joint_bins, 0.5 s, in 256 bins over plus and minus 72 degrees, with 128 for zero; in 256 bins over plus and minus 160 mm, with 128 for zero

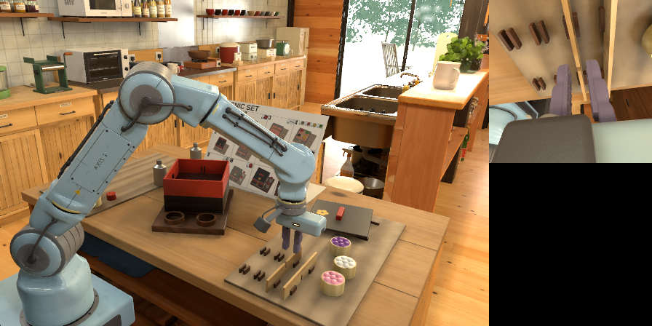R joints 59 31 11 95 -24 64 -63, 386 -410 74, 0 0 -100, 0 -100 0, 16. Torso joints 403. Base. Camera -310 -752 563, 78 52 -36, 56 -83 2

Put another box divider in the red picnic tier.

128 131 128 130 129 122 130 57 128 128 128 128
